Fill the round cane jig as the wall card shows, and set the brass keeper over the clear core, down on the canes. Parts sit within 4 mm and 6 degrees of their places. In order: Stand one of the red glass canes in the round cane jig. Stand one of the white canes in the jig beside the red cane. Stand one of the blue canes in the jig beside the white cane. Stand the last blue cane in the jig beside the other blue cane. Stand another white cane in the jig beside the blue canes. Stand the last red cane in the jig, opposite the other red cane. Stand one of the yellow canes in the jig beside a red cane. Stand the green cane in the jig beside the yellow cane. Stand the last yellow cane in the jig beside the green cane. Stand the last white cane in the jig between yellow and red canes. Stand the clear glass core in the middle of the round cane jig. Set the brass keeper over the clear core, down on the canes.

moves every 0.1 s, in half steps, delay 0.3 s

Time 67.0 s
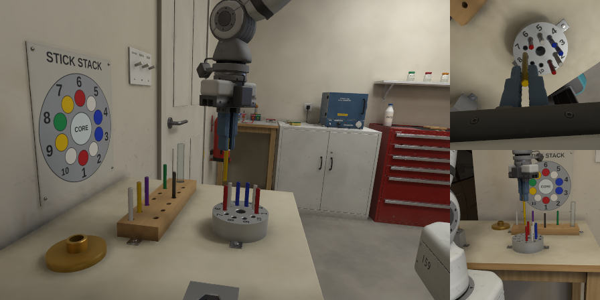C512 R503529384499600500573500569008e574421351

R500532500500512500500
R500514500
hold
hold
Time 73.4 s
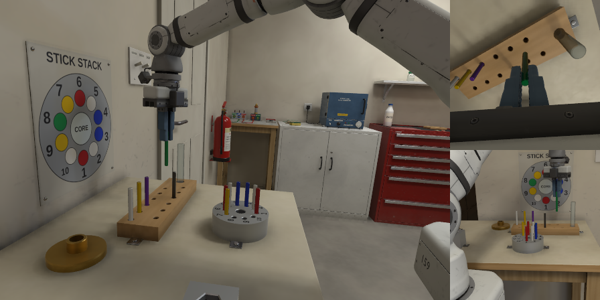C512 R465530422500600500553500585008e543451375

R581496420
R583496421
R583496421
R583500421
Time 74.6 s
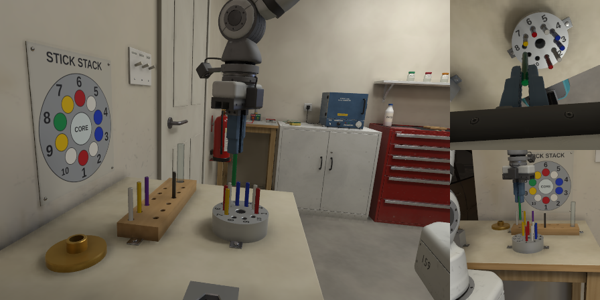C512 R507530380500600500553500585008e577420349

hold
hold
hold
hold
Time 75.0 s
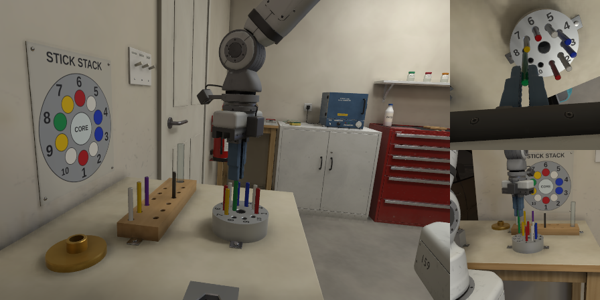C512 R507542379500600500553500585008e572422351

R500508500
R500516500
R500522500
R502524501
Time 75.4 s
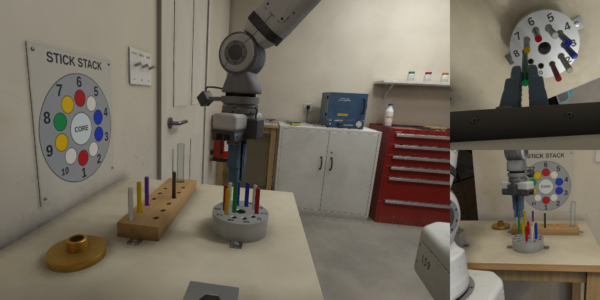C512 R507542379500600500553500585008e571423351

R502528501
R500528500
R498528499
R500524500
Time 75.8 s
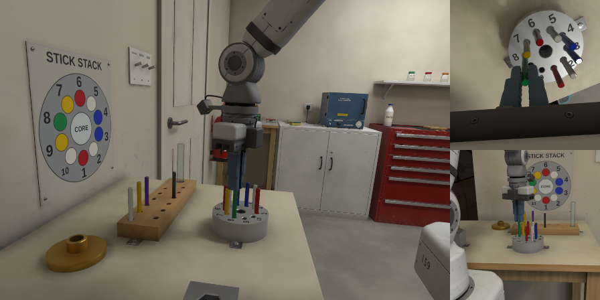C512 R507547379500600500553500585008e569424352

R500518500
R502510501
hold
R500502500
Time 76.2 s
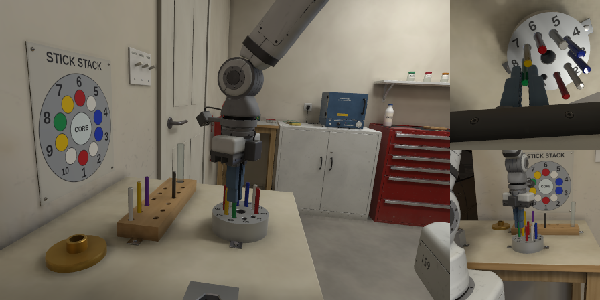C512 R507553380500600500553500585008e565426354

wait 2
R500500500499500502516
hold
R500500500500500500500
hold
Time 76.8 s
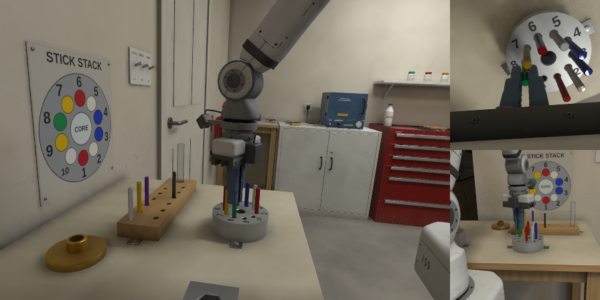C512 R507554380500600500553500585008e565426354

hold
hold
R500492500
R500478500
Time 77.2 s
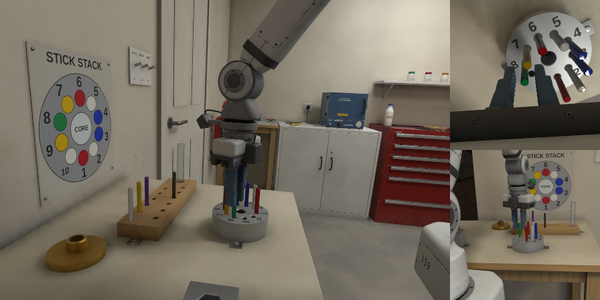C512 R507554380500600500553500585024e565426354

R498462499500498500500
R494450500500494500500
R475450504500488500500
R449460508500484500500
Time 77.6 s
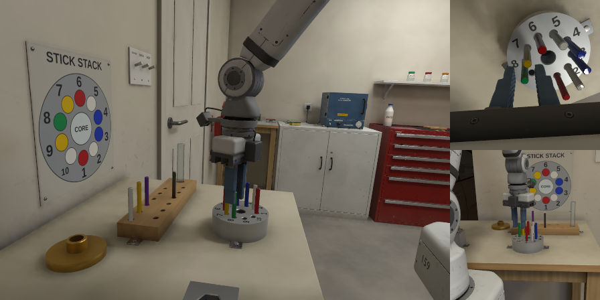C512 R507552380500600500553500585024e566426354

R425476510500482500500
R408490510500480500500
R401496512500478500500
R398498513500478500500
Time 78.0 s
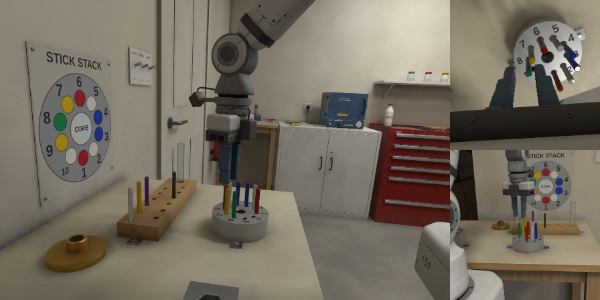C512 R502542380500600500547501588024e568424352

R399500511500478500500
R399502511500478500500
R405508511501478503500
R418520510501478503500
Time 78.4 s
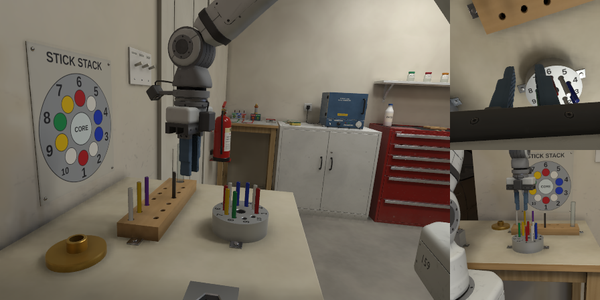C512 R481541383500600499532500595024e555432355

R443532506499480502500
R469544504500482500500
R489548502499484502500
R498542499499488502500
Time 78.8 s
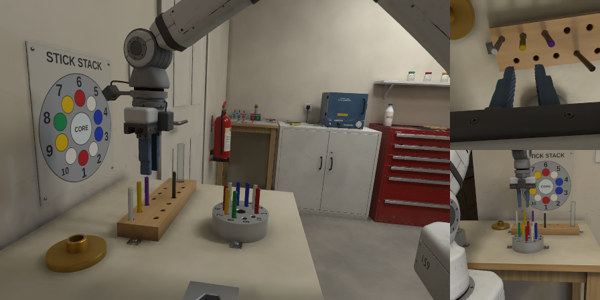C512 R461543386500600500517500599024e541445358

R502528501502494501500
hold
hold
hold
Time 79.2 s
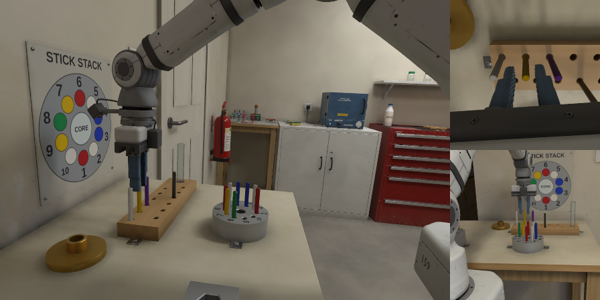C512 R457552386500600499505501600024e536451359

hold
hold
R500500500500500500476
hold
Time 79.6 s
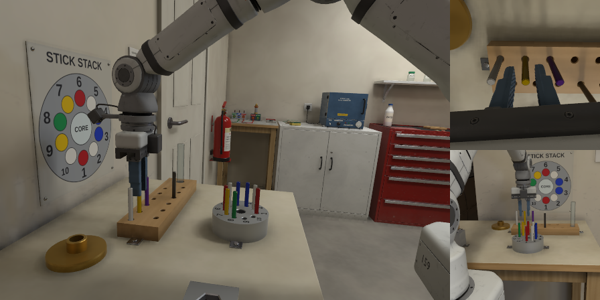C512 R457554386500600500504500600024e535451359

hold
hold
hold
hold
R500496500
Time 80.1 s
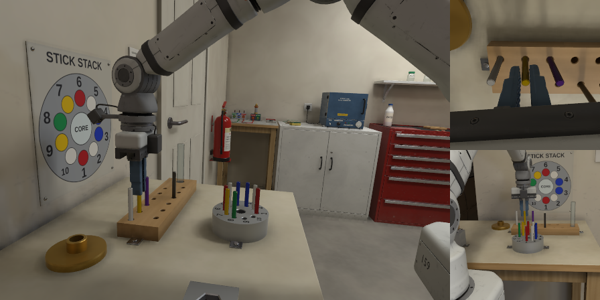C512 R457554386500600500504500600009e535452359

R500484500
R500466500
R502438501
R503418499
R507412498
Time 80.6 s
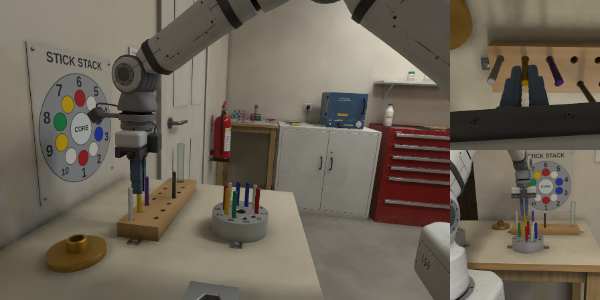C512 R457553386500600500504500600008e536451359

R516420497
R530434498
R548450496
R569468490
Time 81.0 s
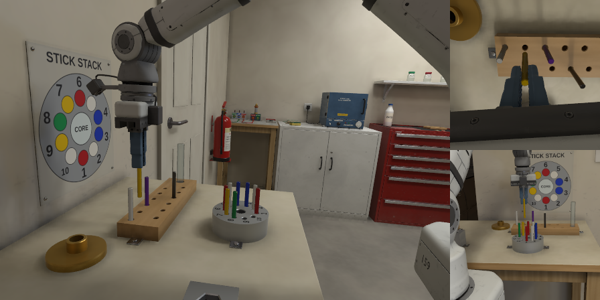C512 R458537386500600500504500600008e540445357

R587484488
R599492488
R606496488
R608498487
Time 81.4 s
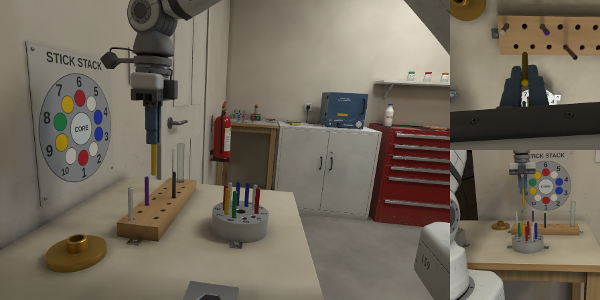C512 R467526385500600500504500600008e550436355

R606498486
R602502487
R597508489
R577522491498498499500
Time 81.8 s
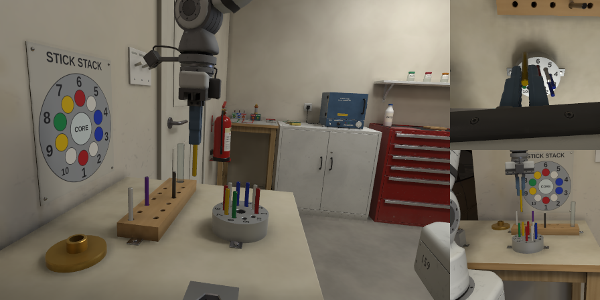C512 R489525382499600500504500600008e567425351

R553536493
R527554497
R509564499
R501558498
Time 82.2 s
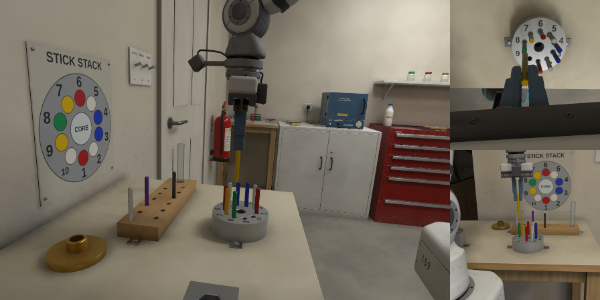C512 R509527379499600500504500600008e581418347

R498542499
R500522500
hold
hold
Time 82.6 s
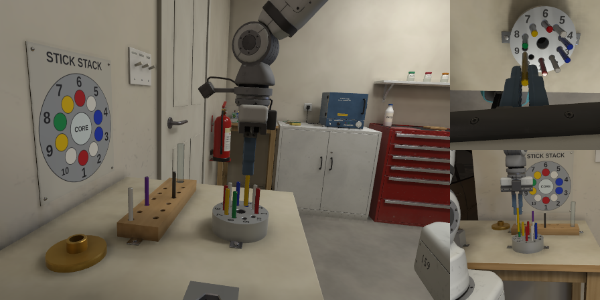C512 R513540379500600499503501600008e577420349

hold
R500508500
R500516500
R500522500
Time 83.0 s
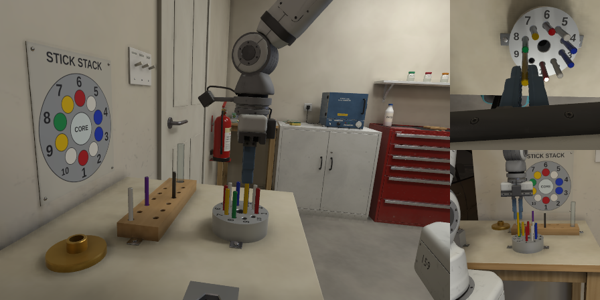C512 R513542379500600500503501600008e575421350

R498522499
R498526499
R501528498
R500528500
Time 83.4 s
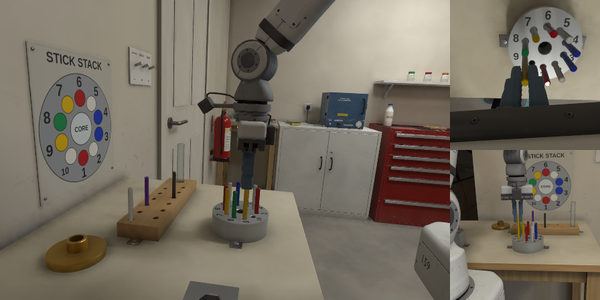C512 R513546379500600499503501600008e574422351

R500524500
R500518500
R500510500
hold
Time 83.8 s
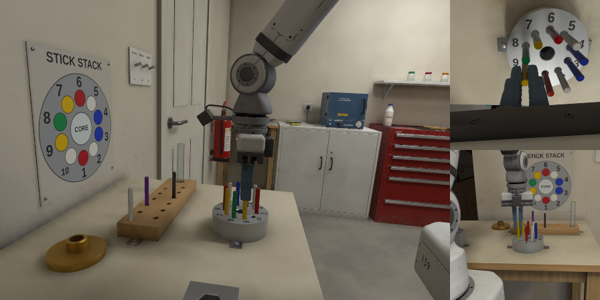C512 R512552379500600500503500600008e570424352

hold
hold
R500500500500500500516
hold
hold
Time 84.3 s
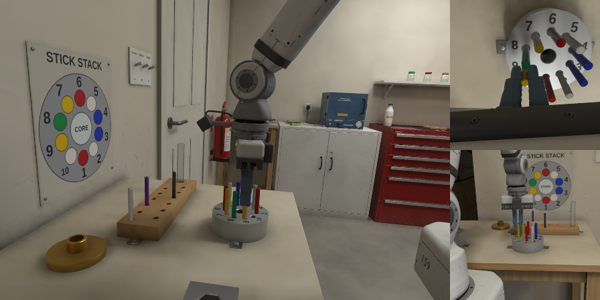C512 R512554379500600500503500600008e568425353

hold
hold
hold
R502492501
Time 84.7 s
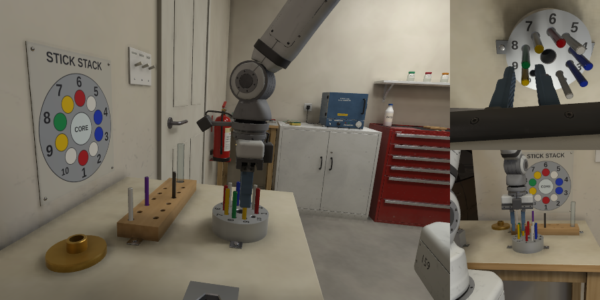C512 R512554379500600500503500600024e568425353

R502476501
R496458499500498500500
R488446498500492500500
R466450499500486500500
R437462497500480500500
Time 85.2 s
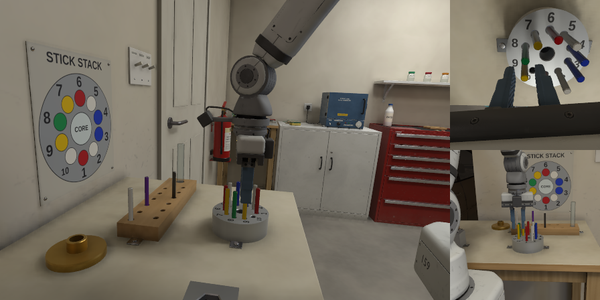C512 R512551379500600500503500600024e569424353

R412480497501478498500
R398492496500476500500
R391496496500474500500
R390498494500474500500
